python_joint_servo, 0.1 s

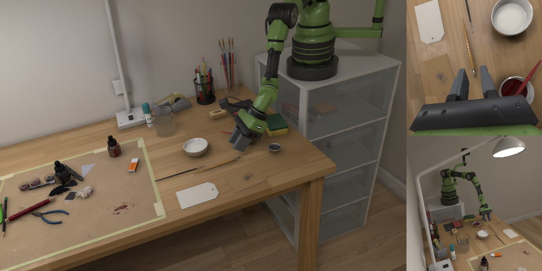R joints 8 88 73 75 -28 155, 417 -128 58, 40 -44 -81, -75 -67 0, 26. Camera 1116 193 606, -71 -44 -55, -45 88 -13
arm.servo_j([0.144, 1.528, 1.266, 1.310, -0.484, 2.705])
arm.gripper.move(0.026)

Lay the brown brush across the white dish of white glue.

arm.servo_j([0.161, 1.544, 1.236, 1.206, -0.466, 2.712])
